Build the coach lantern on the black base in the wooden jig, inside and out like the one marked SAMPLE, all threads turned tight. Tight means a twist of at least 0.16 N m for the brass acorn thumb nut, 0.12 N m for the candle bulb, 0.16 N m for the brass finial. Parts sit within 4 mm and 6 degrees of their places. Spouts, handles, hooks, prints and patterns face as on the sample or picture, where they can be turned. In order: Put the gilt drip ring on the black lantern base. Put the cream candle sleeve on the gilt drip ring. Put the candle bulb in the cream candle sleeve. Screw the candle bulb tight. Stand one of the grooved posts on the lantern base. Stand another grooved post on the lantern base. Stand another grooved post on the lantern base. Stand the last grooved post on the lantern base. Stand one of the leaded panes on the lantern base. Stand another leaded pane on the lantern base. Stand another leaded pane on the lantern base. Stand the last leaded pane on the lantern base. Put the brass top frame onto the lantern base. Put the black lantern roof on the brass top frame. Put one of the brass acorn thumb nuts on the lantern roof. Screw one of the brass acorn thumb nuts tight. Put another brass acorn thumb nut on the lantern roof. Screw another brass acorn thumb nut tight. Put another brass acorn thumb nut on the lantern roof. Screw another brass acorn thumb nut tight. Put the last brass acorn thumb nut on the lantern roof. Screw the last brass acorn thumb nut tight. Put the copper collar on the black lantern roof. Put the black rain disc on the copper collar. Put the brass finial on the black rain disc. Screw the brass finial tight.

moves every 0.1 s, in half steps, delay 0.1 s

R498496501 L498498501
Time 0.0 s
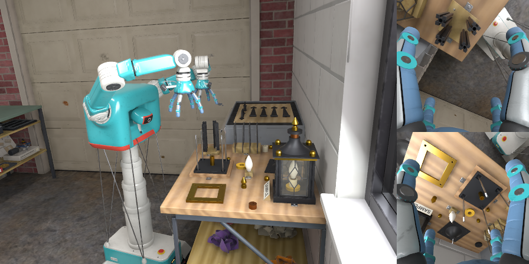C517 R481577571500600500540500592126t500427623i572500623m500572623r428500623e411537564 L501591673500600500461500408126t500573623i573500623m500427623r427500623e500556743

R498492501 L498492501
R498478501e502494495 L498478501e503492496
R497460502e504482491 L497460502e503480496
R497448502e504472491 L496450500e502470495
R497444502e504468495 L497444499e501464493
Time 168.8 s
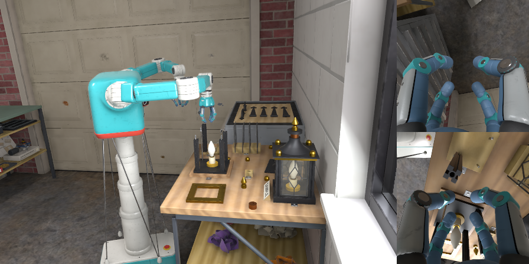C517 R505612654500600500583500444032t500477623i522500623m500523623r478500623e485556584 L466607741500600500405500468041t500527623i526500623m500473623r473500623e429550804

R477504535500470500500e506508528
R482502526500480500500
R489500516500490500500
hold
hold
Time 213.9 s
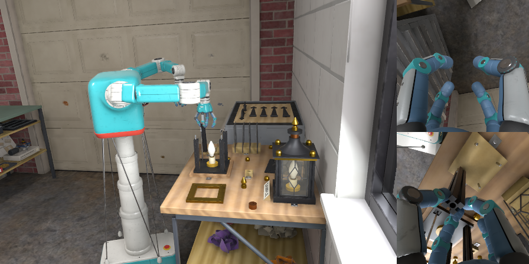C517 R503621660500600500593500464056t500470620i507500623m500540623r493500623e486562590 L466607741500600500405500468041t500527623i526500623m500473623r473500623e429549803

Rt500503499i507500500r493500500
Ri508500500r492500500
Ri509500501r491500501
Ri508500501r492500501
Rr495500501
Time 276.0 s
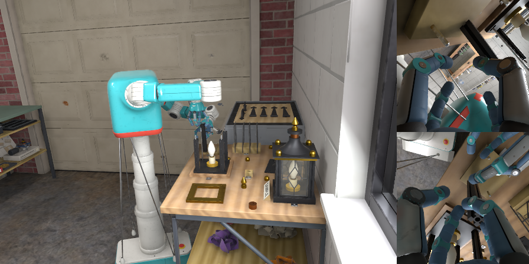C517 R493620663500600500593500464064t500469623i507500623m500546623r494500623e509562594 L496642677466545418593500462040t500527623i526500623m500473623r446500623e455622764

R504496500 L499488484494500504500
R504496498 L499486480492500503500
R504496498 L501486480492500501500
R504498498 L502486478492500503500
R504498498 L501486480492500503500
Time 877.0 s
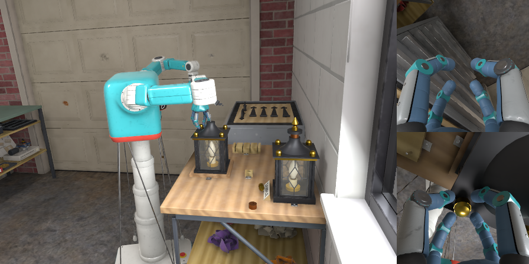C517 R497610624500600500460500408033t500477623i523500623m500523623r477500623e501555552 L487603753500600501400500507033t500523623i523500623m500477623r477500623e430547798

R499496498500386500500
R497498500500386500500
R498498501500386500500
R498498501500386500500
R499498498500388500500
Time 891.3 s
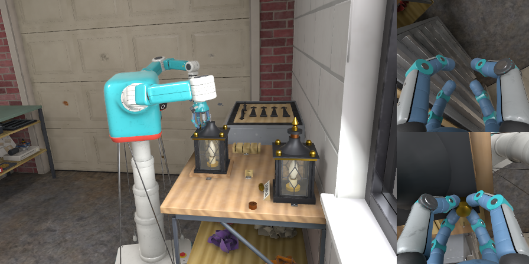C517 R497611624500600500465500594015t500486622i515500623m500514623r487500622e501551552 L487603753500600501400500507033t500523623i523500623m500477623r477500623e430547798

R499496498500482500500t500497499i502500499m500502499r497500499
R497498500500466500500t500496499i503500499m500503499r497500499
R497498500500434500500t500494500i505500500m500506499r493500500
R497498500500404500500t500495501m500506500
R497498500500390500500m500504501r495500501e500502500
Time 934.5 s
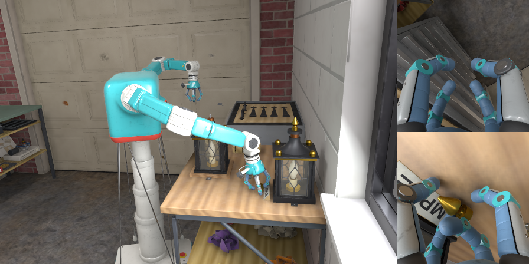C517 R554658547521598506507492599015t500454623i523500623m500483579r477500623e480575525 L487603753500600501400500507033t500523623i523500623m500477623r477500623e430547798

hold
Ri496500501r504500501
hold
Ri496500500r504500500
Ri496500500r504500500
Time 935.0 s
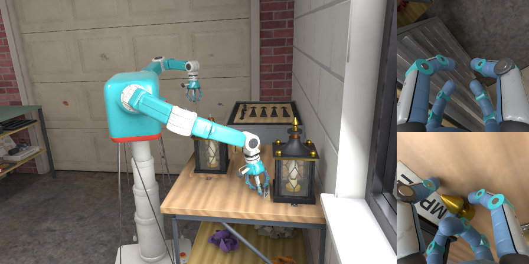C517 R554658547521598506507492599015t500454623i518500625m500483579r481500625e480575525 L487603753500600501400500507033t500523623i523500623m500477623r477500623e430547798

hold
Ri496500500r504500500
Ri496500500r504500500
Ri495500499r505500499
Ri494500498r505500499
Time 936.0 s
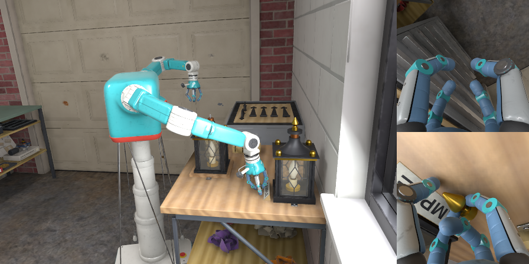C517 R554658547521598506509492599015t500454623i513500625m500483579r486500625e480575525 L487603753500600501400500507033t500523623i523500623m500477623r477500623e430547798

hold
R498496501
R494490499
R490482500
R487476503
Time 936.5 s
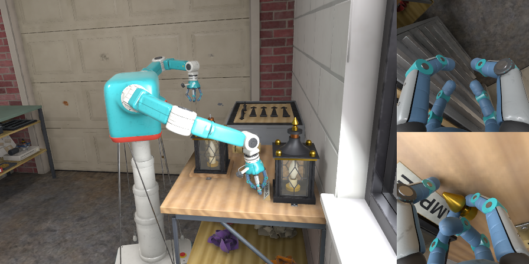C517 R553657547521598506508492599015t500454623i513500625m500483579r486500625e479575525 L487603753500600501400500507033t500523623i523500623m500477623r477500623e430547798

R485474504e493476491
R487476503
R488480502
R493488501
hold
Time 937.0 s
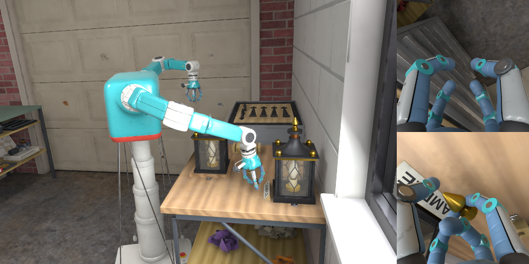C517 R550652548521598506508492599015t500454623i513500625m500483579r486500625e477570522 L487603753500600501400500507033t500523623i523500623m500477623r477500623e430547798

hold
hold
R497490500499498498500
R497484500499494496500
R497484500497484490500
R496488501496474485500
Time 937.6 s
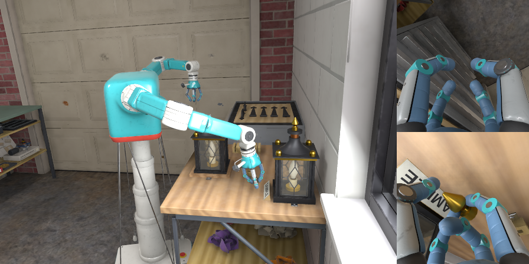C517 R550650547522597506506492600015t500454623i513500625m500483579r486500625e476569522 L487603753500600501400500507033t500523623i523500623m500477623r477500623e430547798

R496490501495470481500
R497490502493470478500
R496490501493470478500
R494490502491470479500
R494492505490470477500
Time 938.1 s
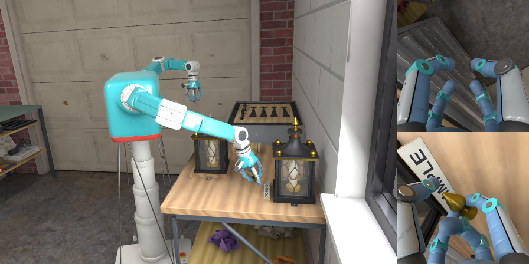C517 R550648548536593508479499598015t500454623i513500625m500483579r486500625e471567518 L487603753500600501400500507033t500523623i523500623m500477623r477500623e430547798

R492494506488470479500
R492496506488472479500
R492498506487472477500
R492500506485472478500
R494502505485474478500
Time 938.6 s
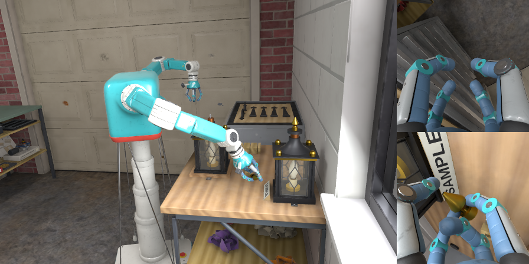C517 R548647549552585511455517588015t500454623i513500625m500483579r487500625e466566515 L487603753500600501400500507033t500523623i523500623m500477623r477500623e430547798

R495502507484474477500
R494502505483474475500
R494502505481476476500
R494502505481476476500
R494502505481476476500
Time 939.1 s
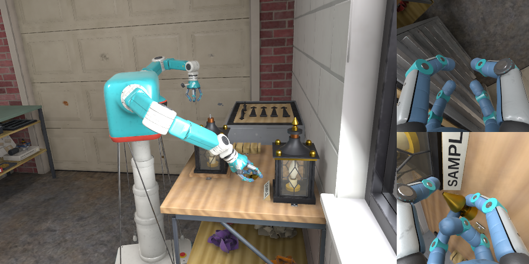C517 R547648551565575512441540570015t500454623i513500625m500483579r487500625e461569513 L487603753500600501400500507033t500523623i523500623m500477623r477500623e430547798

R494502505480478478500e474536493
R495502507480480478500e458564492
R495502507481482479500e446586497
R494502502480484478500e434600504
R496500501479484476500e430606515
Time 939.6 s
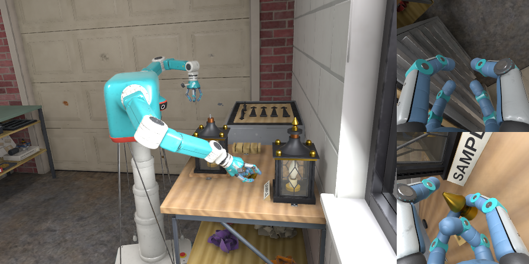C517 R546650553576563515439563548015t500454623i513500625m500483579r487500625e452582511 L487603753500600501400500507033t500523623i523500623m500477623r477500623e430548798

R494502502476482476500e431606526
R494500502475482474500e436600535
R496500501475484474500e442594543
R496502501473486476500e449584548
R495502504473486476500
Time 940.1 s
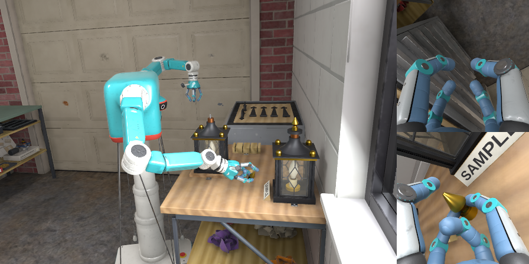C517 R545651554586549516449583523015t500454623i513500625m500483579r487500625e435609518 L487603753500600501400500507033t500523623i523500623m500477623r477500623e430548798

R495502507473488476500
R495502507474490477500
R494502505478492482500
R495502504486494488500
hold
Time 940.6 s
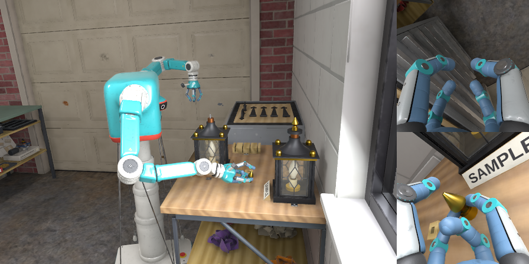C517 R544652555593535515465594497015t500454623i513500625m500483579r487500625e425623530 L487603753500600501400500507033t500523623i523500623m500477623r477500623e430548798

hold
hold
R500504500
R500510500e499510511
R500514500e498512514
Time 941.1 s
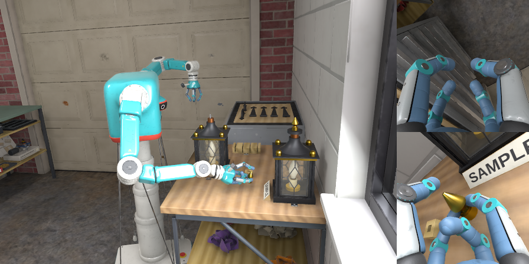C517 R544653556593533516467594495015t500454623i513500625m500483579r487500625e425624531 L487603753500600501400500507033t500523623i523500623m500477623r477500623e430548798

R500514500e500510513
R498510501e500508510
R498506501e499506508
R500506500e499506508
R500504500e501506507
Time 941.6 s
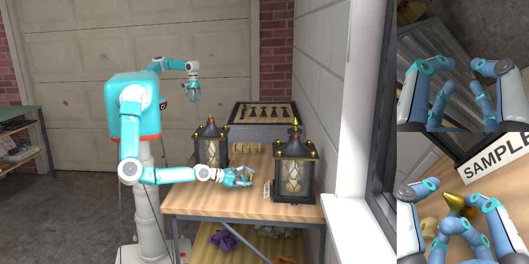C517 R544657556593533516467594495015t500454623i513500625m500483579r487500625e425627534 L487603753500600501400500507033t500523623i523500623m500477623r477500623e430547798

Re500504503
hold
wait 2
Ri504500500r496500500
hold
hold
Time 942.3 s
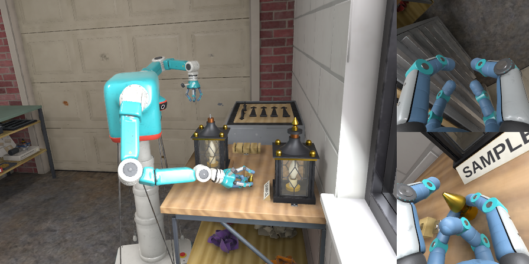C517 R544657556593533516467594495015t500454623i514500625m500483579r485500625e424628535 L487603753500600501400500507033t500523623i523500623m500477623r477500623e430548798

Ri504500500r496500500
Ri504500500r496500500
Rr496500500
Ri504500500r495500500
hold
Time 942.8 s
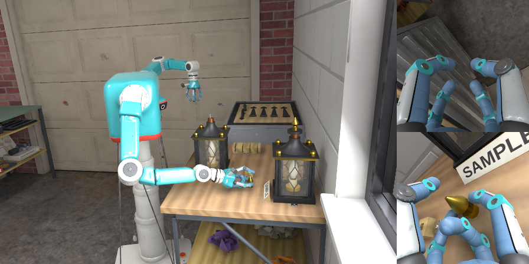C517 R544657556593533516467594495015t500454623i519500625m500483579r480500625e424628534 L487603753500600501400500507033t500523623i523500623m500477623r477500623e430548798

Ri504500500r496500500
Rr496500500
Ri504500499r497500499
Rr497500499
R497498500i503500499r497500499
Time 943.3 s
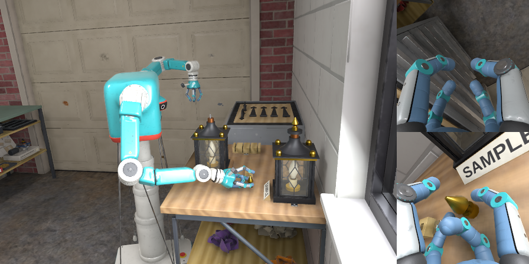C517 R544657556593533516467594495015t500454623i524500625m500483579r475500625e424628534 L487603753500600501400500507033t500523623i523500623m500477623r477500623e430548798

R489496499i503500499r497500499
R479492496i503500499r497500499
R472488494i503500499
R468484492498500501500i503500500
R465480492497500510500e472484487
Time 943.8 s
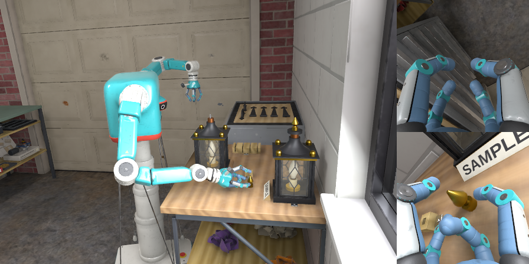C517 R540656555593533516467594495015t500454623i528500623m500483579r471500623e421627534 L487603753500600501400500507033t500523623i523500623m500477623r477500623e430548798

R463474491498500520500e477474475
R463470491497500528500i501500500
R464468490495500532500
R467468490493498533500
R465468492493498536500
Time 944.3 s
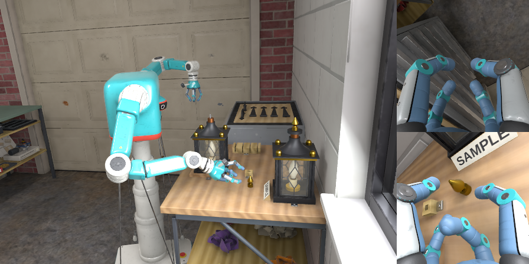C517 R530649552583553514447585491015t500454623i530500623m500483579r471500623e416619526 L487603753500600501400500507033t500523623i523500623m500477623r477500623e430547798

R465468492493500536500
R467468490495500535500
R467468490495500535500
R465470492493500536500
R466470489493500536500
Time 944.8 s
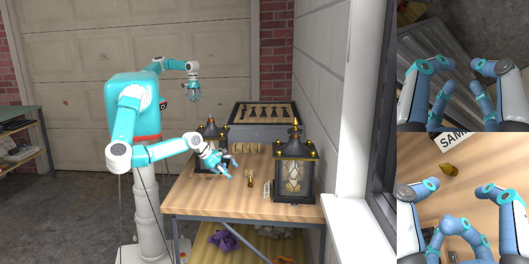C517 R520642550562578510423562487015t500454623i530500623m500483579r471500623e421604514 L487603753500600501400500507033t500523623i523500623m500477623r477500623e430547798

R467468490495498535500e532434472
R467468490495498535500
R467470490495500535500
R467470490495500535500
R467470490493500536500
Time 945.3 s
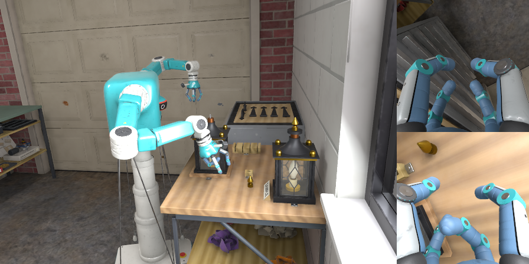C517 R511634547533594506407534484015t500454623i530500623m500483579r471500623e430587508 L487603753500600501400500507033t500523623i523500623m500477623r477500623e430547798

R467470490493500536500
R467470490495500535500
R470474491495500529500
R474478493496500521500
R486486496499500511500
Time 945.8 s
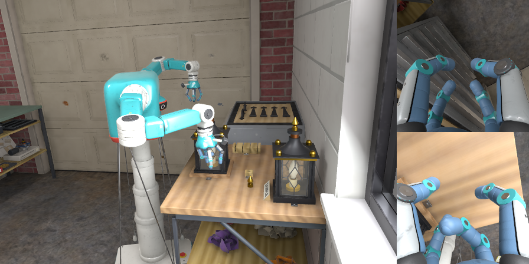C517 R502627545504600500401504483015t500454623i530500623m500483579r471500623e438576507 L487603753500600501400500507033t500523623i523500623m500477623r477500623e430547798

hold
hold
hold
L500484500
L500470500
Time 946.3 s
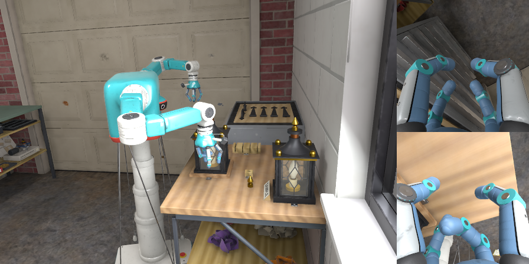C517 R501626544501600500401501483015t500454623i530500623m500483579r471500623e439575506 L487603753500600501400500507033t500523623i523500623m500477623r477500623e430547798

R497498500 L499454498
L497446500
L498452501
L498468501
L500482500
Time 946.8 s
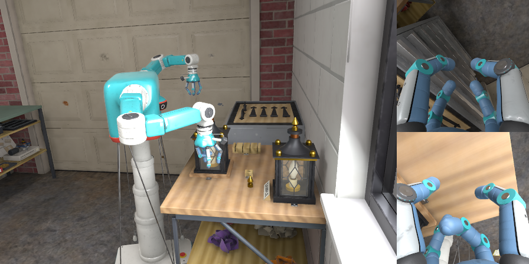C517 R501626544501600500401501483015t500454623i530500623m500483579r471500623e438575506 L487592753500600501400500507033t500523623i523500623m500477623r477500623e430545798

hold
hold
hold
B500500497
B499500488
B497500474
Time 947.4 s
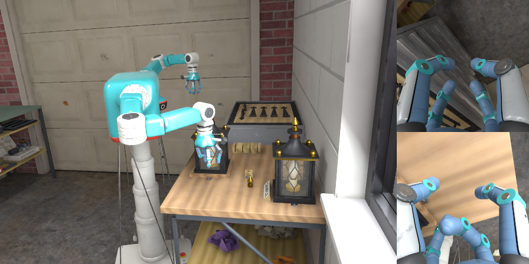C517 R501626544501600500401501483015t500454623i530500623m500483579r471500623e438575506 L487590753500600501400500507033t500523623i523500623m500477623r477500623e430544798

L496498498 B495500460
R496498498 B494499449
R499498499 L501498499 B493498439
B493497429
R497498500 L501498499 B492496422
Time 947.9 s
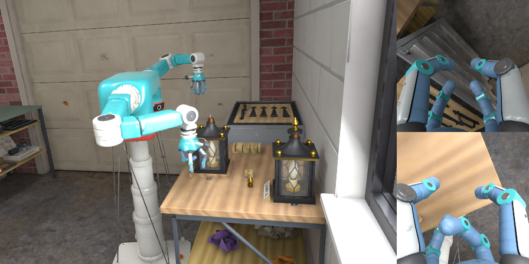C517 R482626534501600500400501497015t500454623i530500623m500483579r471500623e415575505 L498591743500600501402500520033t500523623i523500623m500477623r477500623e448544795

B492494419
R498498499 L500498500500502500500 B491492417
B491491416
B492489420
B493488426
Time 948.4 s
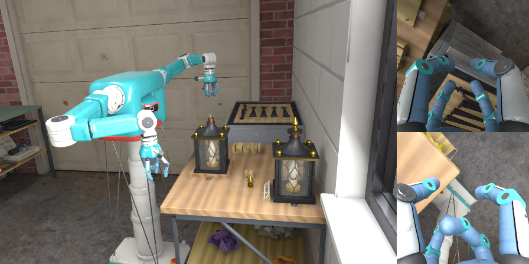C517 R445626522501600500403501523015t500454623i530500623m500483579r471500623e373574512 L514591720500600501411500545033t500523623i523500623m500477623r477500623e479544783

B493486437
R502498501 B494485448
B497484460
R503498499 B499483473
L500498500500498500500 B500482483
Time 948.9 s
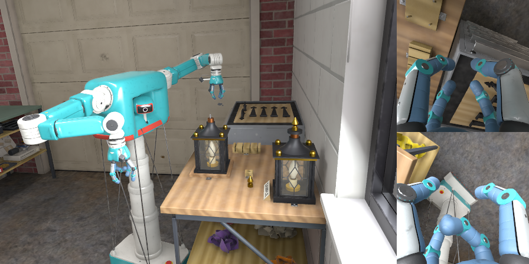C517 R418626520501600500408501540015t500454623i530500623m500483579r471500623e346575522 L522590702500600500421500561033t500523623i523500623m500477623r477500623e499544770

B501482478
B501482463
L496496499 B501481449
B502480436
B502480427
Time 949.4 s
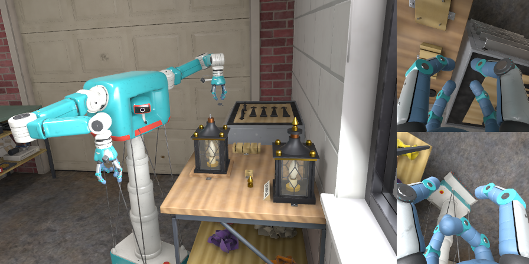C517 R405626520501600500412501548015t500454623i530500623m500483579r471500623e333575529 L524590692500600500426500567033t500523623i523500623m500477623r477500623e508544762

R498498500 B502479428
R498496502 L500498502 B502477432
L500498498500502500500 B502476437
B501475448
L500498502 B501474459
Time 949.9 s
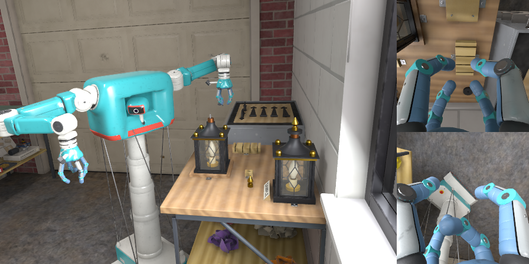C517 R370626526501600500428501569015t500454623i530500623m500483579r471500623e303574553 L530590661500600500446500584033t500523623i523500623m500477623r477500623e532544733

R502496502 B502472473
hold
L500500500500498500500 B502471502
R502498500 L500498504 B501471504
B500471500
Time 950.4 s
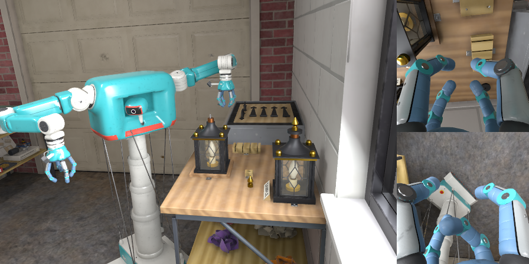C517 R360627529501600500434501575015t500454623i530500623m500483579r471500623e295575563 L531591649500600501454500589033t500523623i523500623m500477623r477500623e539544721

B500471495
B501471490
B501471486
B500471487
L498498502 B500471486
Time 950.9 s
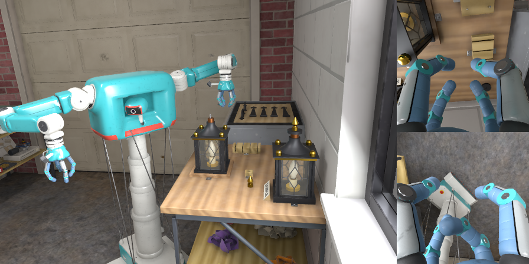C517 R358627529500600500435501576015t500454623i530500623m500483579r471500623e294575564 L531591648500600500455500589033t500523623i523500623m500477623r477500623e540544720

R497496505 B500470482
B500470483
B500469484
B501469482
B501468483
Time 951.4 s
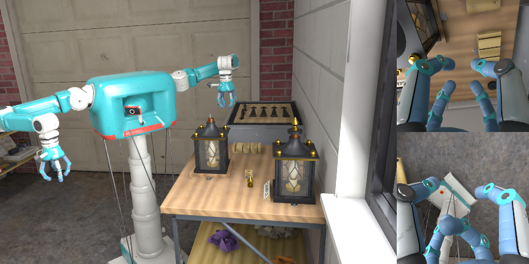C517 R352626533500600500439501580015t500454623i530500623m500483579r471500623e289575571 L530591642500600500459500591033t500523623i523500623m500477623r477500623e543544713

B500467487
B499467486
B499467480
B500466477
R498498500 B500465480
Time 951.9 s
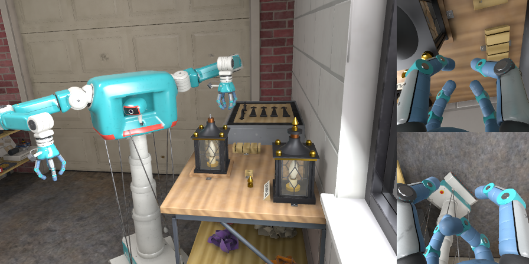C517 R344626537500600499444501583015t500454623i530500623m500483579r471500623e285575578 L530591635500600500465500594033t500523623i523500623m500477623r477500623e547544705

B500465486
B499465486
B499464485
R497496505500500500500 B499464482
B499463484
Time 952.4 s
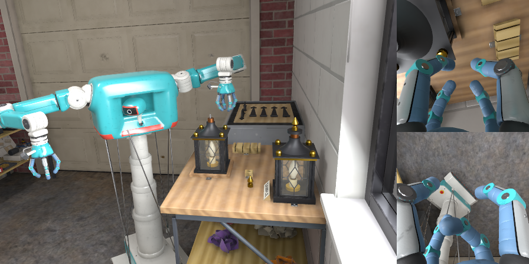C517 R337626541500600499450501586015t500454623i530500623m500483579r471500623e280575586 L528591627500600500471500596033t500523623i523500623m500477623r477500623e550544696

R501500497 B499463487
B499463488
B499462490
B499462492
B499461492
